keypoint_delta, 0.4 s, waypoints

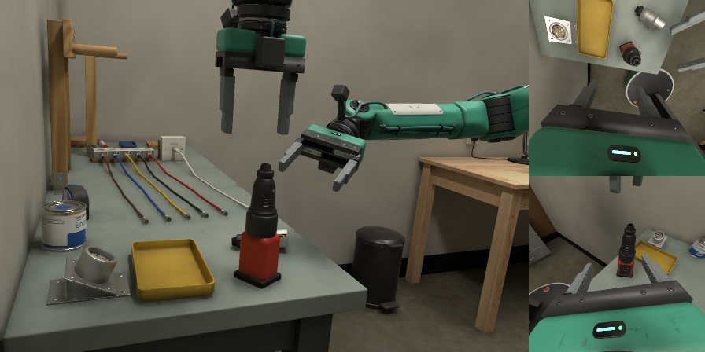R 90 155 724, -47 36 -81, -88 -17 44, 91. L -7 66 601, 0 100 0, 93 0 36, 71. Camera 320, 2 22 97, 100 -7 0

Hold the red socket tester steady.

R487586464440436492470476542 L521531553503501490496501514
